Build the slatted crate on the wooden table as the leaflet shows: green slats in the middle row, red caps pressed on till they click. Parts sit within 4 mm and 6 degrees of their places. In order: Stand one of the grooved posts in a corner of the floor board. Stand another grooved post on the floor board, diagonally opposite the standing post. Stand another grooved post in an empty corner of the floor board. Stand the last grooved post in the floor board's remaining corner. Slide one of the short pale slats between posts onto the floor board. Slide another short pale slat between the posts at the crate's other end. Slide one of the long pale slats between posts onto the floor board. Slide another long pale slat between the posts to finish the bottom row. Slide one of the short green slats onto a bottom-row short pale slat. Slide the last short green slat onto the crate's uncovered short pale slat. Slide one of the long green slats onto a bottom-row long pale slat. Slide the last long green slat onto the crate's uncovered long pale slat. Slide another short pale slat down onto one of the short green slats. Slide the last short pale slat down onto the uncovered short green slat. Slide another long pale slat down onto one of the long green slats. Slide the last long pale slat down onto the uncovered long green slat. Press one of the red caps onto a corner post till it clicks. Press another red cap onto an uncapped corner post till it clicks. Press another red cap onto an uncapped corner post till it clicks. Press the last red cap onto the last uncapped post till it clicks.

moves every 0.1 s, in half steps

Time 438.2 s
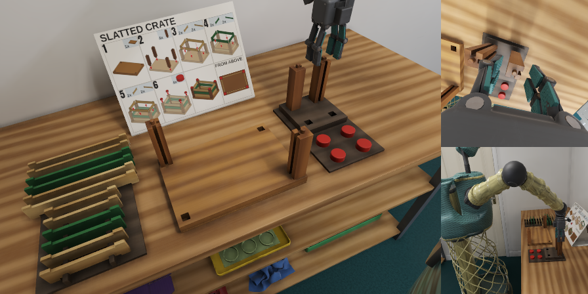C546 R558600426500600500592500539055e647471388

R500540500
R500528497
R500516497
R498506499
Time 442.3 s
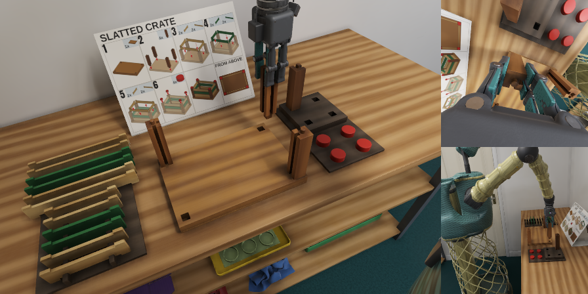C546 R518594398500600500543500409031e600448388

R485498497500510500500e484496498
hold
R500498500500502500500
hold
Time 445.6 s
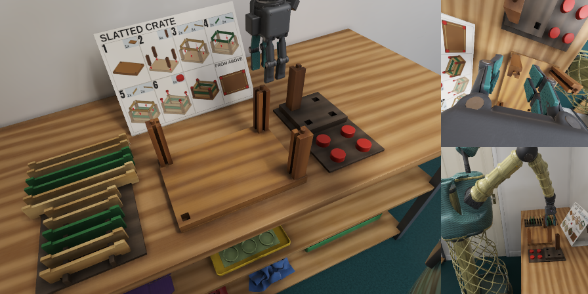C546 R518590401500600501539501408055e601447387

R568486556e579510499
R572504561e574520503
R570512557e565522502
R558516546
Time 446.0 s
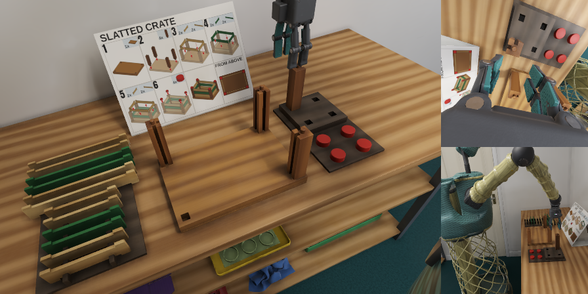C546 R534591413500600500539500408055e618451387

R543516536
R530514524
R517508514
hold
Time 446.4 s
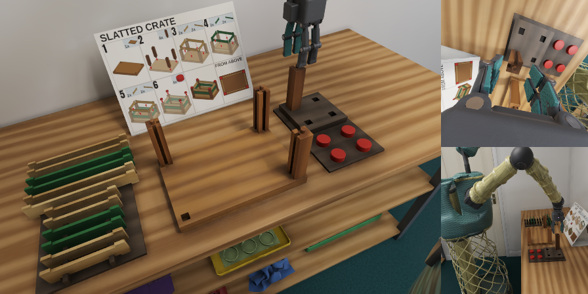C546 R540593418500600500539500408055e624455388

R500500500
hold
hold
hold
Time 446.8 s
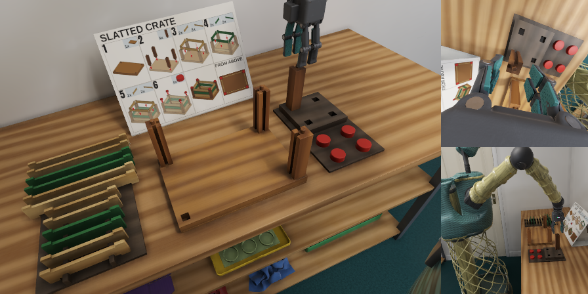C546 R540593418500600501539500408055e624454388

R500508500
R498518499
R498532499
R498544499
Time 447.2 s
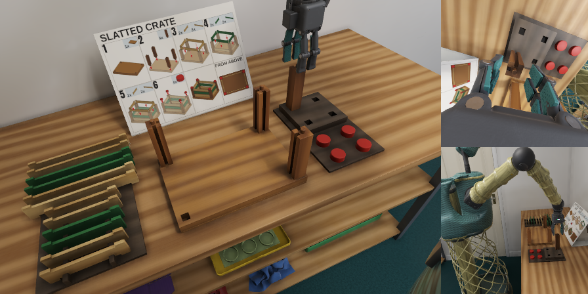C546 R540599418501600501539500408055e622456390

R500546500
R501542498
R500528497
R498516499
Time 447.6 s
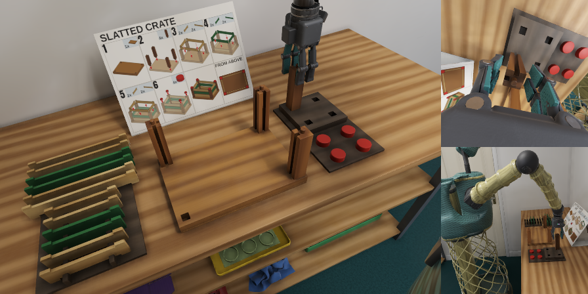C546 R540607418501600500539500408055e618461393

R498506499
hold
hold
R500500500500500500460
R500500500500500500460
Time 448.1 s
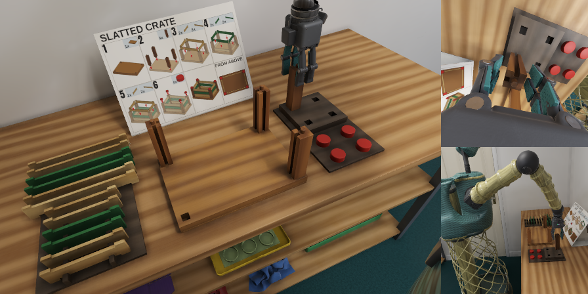C546 R540608418500600501539500408053e618461393

R498500499500500500460
R498498499500500500466
hold
hold
R501486498e499488494
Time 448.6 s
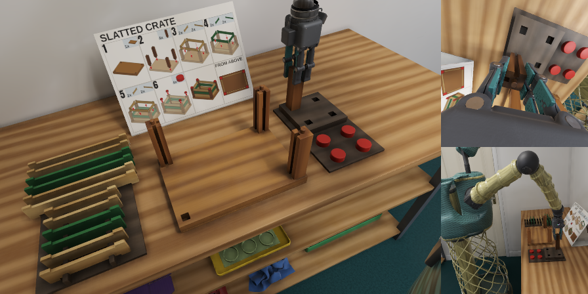C546 R540608418500600500539500408031e618461393

R500470497e508480489
R497444493
R494426481
R485440448
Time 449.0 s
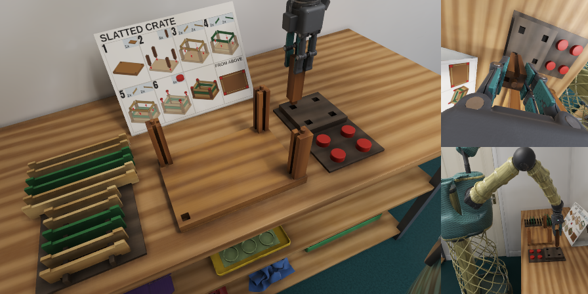C546 R539597417500600501539501408031e622455389

R476468417
R469488402
R467496398e446462486
R468500396
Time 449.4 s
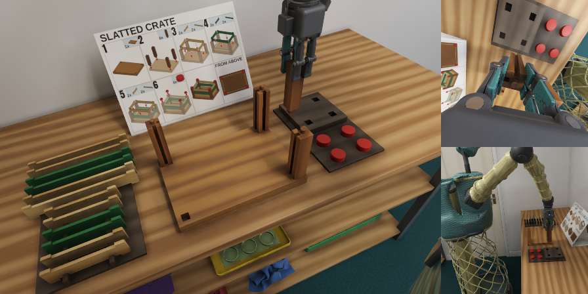C546 R533593397501600501539501408031e614446385

R465500397
R452500405
R438500415
R425502422
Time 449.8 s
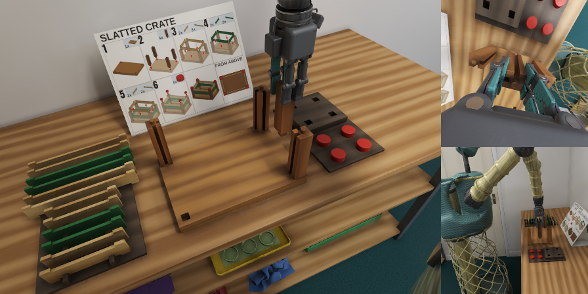C546 R523593376501600501539501408031e596440382

R419502428e394490487
R416500431
R416500431
R416502431
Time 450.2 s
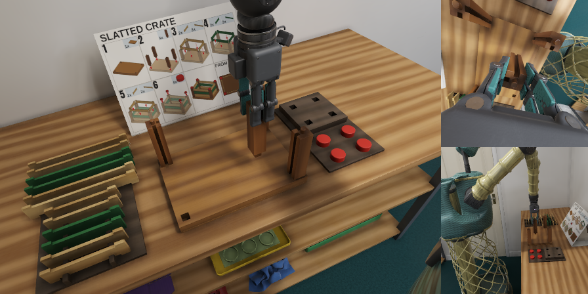C546 R505593360501600501539501408031e573438378

R416502431
R415500430e405502467
R415500430
R416500431
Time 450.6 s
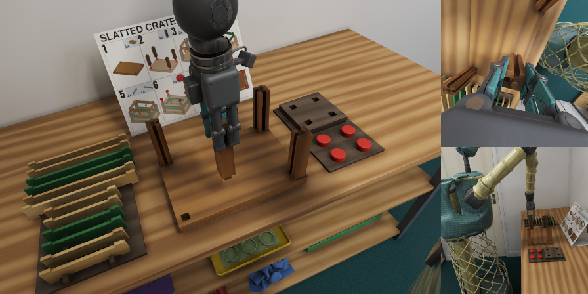C546 R487594345501600501539501408031e552438371

R420502433
R431502442
R443500452
R460498467e463504479
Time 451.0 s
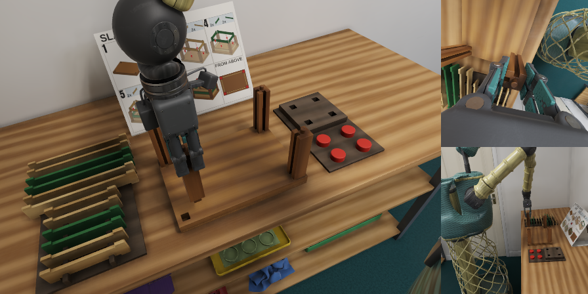C546 R472594332501600501539500408031e537441365

R477500481
R489500492
hold
R500498500
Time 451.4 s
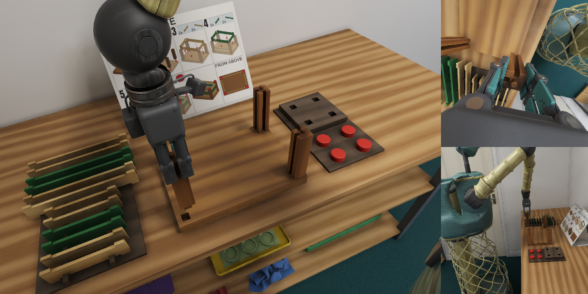C546 R469594329500600501539500408031e534441363

hold
hold
hold
hold
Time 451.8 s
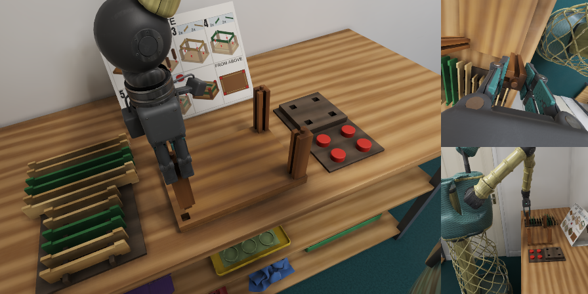C546 R469594329500600501539500408031e534441363

R496508499
R491518496
R488528496
R488536496
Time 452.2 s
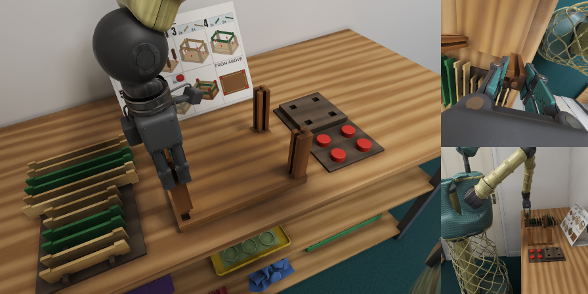C546 R467599329500600500539500408031e531444363

R492534497
R497528498
R501526498
R501524498
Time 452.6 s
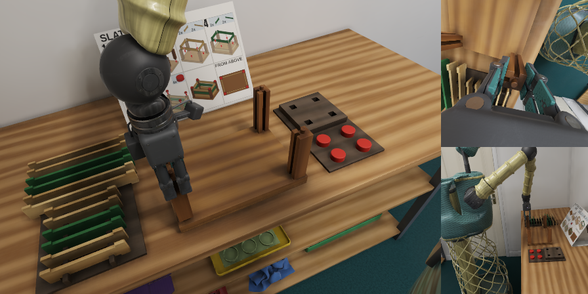C546 R466606328500600500539500408031e525448363

R500520500
R500516500
R500510500
hold
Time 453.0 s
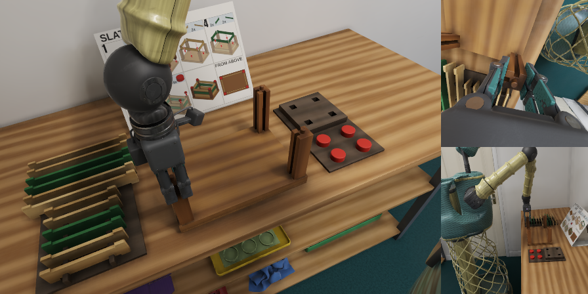C546 R466608328500600501539500408031e523450362

hold
R500502500500500500522
hold
hold
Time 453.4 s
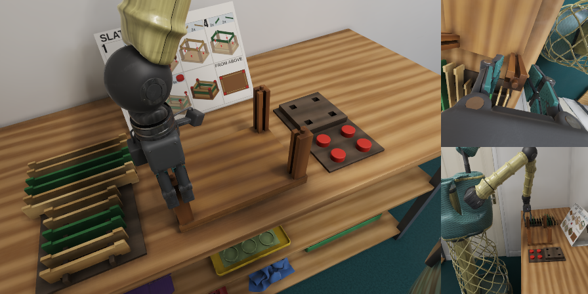C546 R466609328500600500539500408054e523450362

hold
hold
hold
R500486500
R500468500e517478497
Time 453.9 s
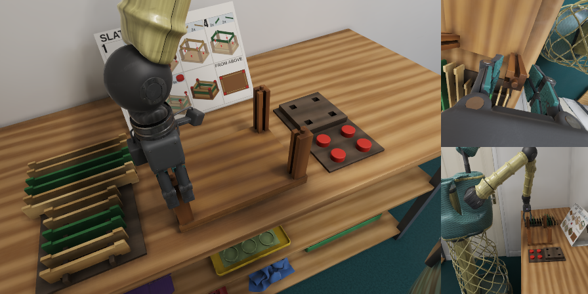C546 R466608328500600501539500408054e524450363

R501440498
R493420495500500500463
R467426484
R437446468
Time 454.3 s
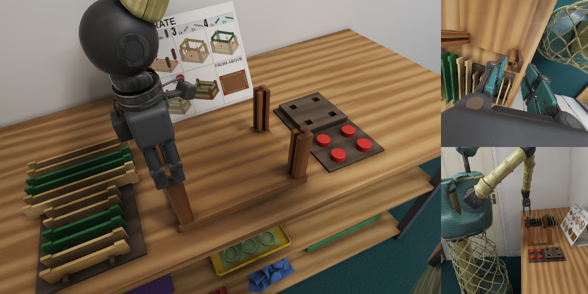C546 R463593327499600501539501408027e531442362

R414474456e454512472
R403496451e434526465
R401510450e427538465
R406520453e427544465
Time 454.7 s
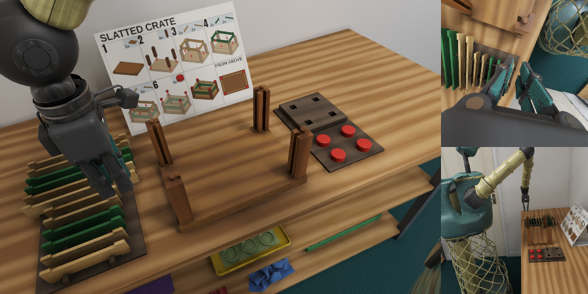C546 R443590317501600501539500408017e519447356

R422548462e424554469
R436578469
R451596475
R462600481
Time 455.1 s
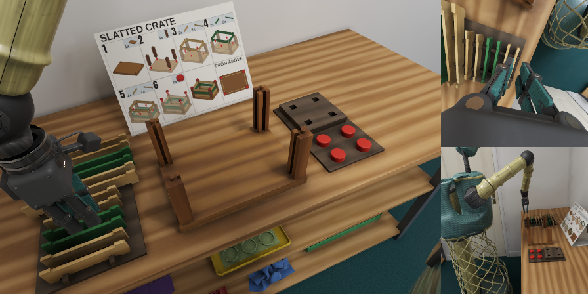C546 R428605309501600501539500408017e502462350

R469588485e447564475
R475572487e462562488
R483550490e481554506
R491530496e492538511
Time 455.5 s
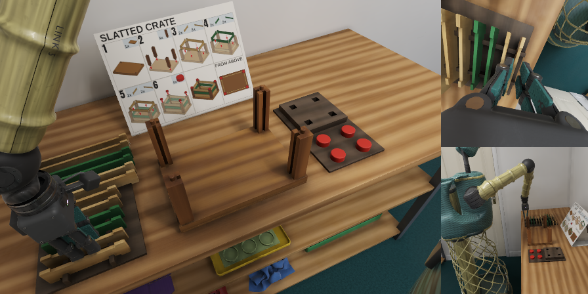C546 R422621306501600501539500408017e494476348

R497514500e497518508
Re500504503
hold
R500498500500502500500
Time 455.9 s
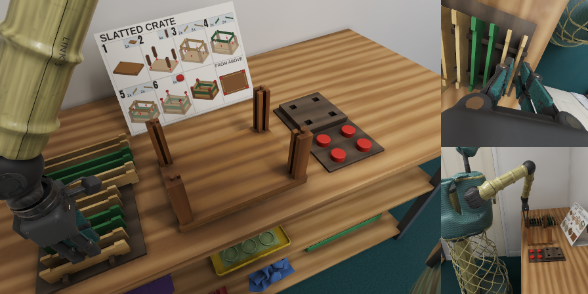C546 R422623306500600501539501408017e494478349

hold
R500500500
hold
hold
R501510498
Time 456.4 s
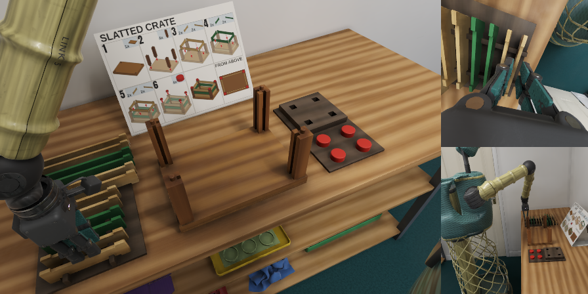C546 R422623306500600501539500408017e494478349

R501520498
R500534500e495536511
R500542500e498552523
R500536500e498542516
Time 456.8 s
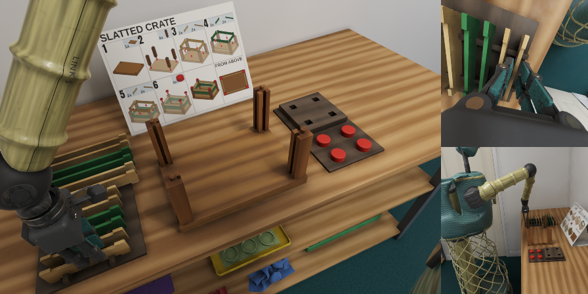C546 R422630306500600500539500408017e493486351

R500522500e497522505
hold
hold
hold
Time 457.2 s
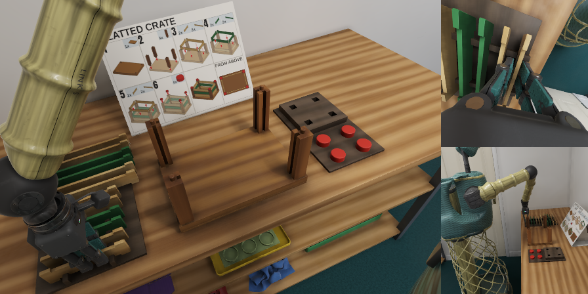C546 R422633306500600501539500408017e492489352

R500500503500500500484
R500500500
hold
hold
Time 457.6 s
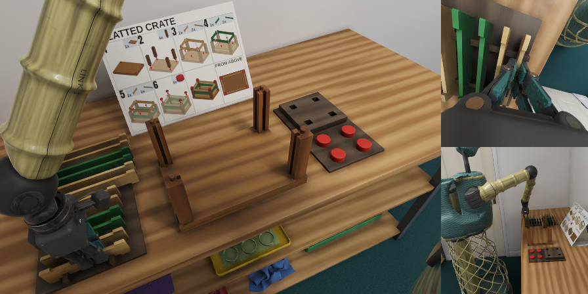C546 R422633306500600501539500408006e492489352

hold
hold
R500486500
R500468500
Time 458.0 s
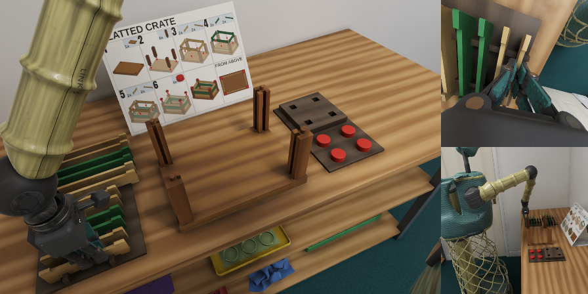C546 R422632306500600501539500408006e493488352

R500442500
R502420501500498500500
R502402501500486500500
R507394505500472500500e542440520
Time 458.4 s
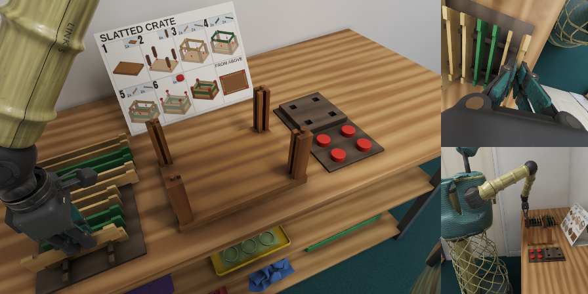C546 R422615306499600501543501410006e498477355

R518394513501466498500e550440526
R531400522500466497500e561446536
R548418536498466499500
R566440549498464499500
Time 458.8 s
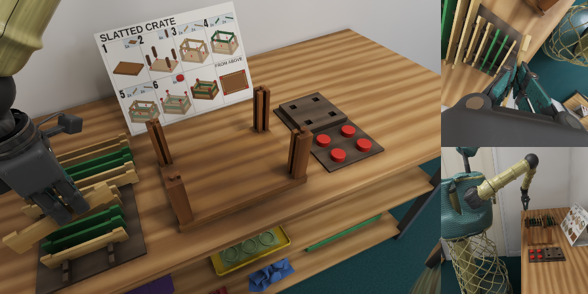C546 R429594311499600501564501424006e512465362

R581466559500464497500
R587488564500466497500
R587500564500466500500e586488556
R589502565500466500500
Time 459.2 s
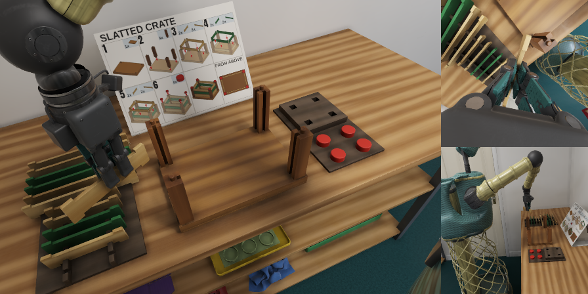C546 R447589324499600500582501443006e531461375

R589502565501466498500
R589504565500466497500
R589504565500466497500
R587502564501466498500
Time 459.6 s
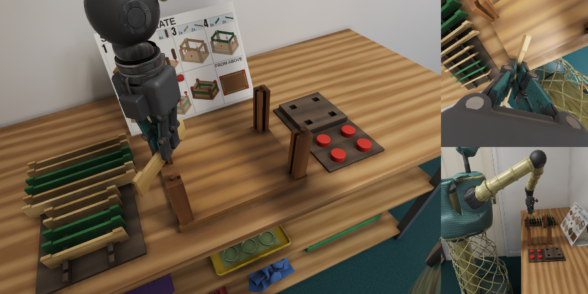C546 R467590339499600500594501467006e552461387

R588502562501466498500
R587502564501466498500
R588502567501466498500
R587502564501466498500
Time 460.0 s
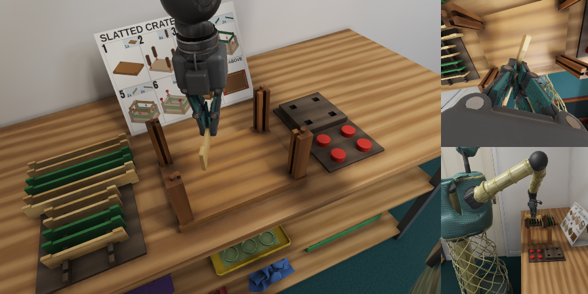C546 R486590353499600500600501493006e576463395

R588502562501466498500
R587500564501466498500
R587500564501466498500
R585502563501468498500
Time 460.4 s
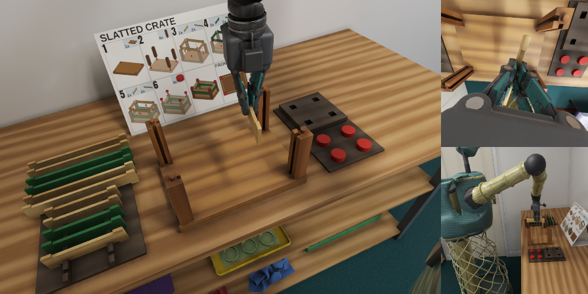C546 R506590368499600500598501519006e602467397

R574502555501472498500
R559502544501476498500
R540502530501484498500
R522500518501490498500
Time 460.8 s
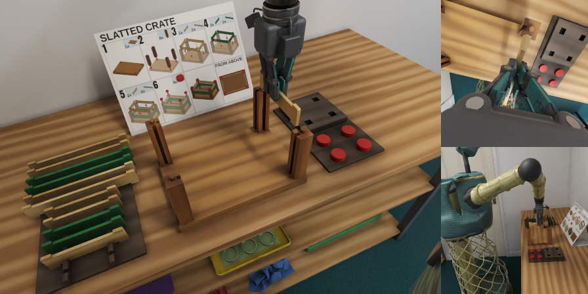C546 R519591378499600500593501537006e621470397

R510498507
R502498501
hold
hold
